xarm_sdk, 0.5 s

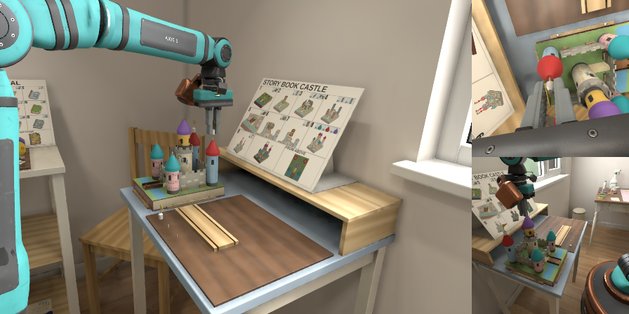R 542 376 214, 1 1 -100, -96 -29 -1, 11. Camera 335 -547 415, 28 91 -29, 96 -28 4
arm.set_servo_cartesian([541.9, 375.6, 214.1, -179.5, 0.2, -73.0])
arm.set_gripper_position(88)

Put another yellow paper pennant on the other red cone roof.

arm.set_servo_cartesian([542.1, 375.3, 205.3, -179.5, 0.2, -73.0])
arm.set_gripper_position(67)
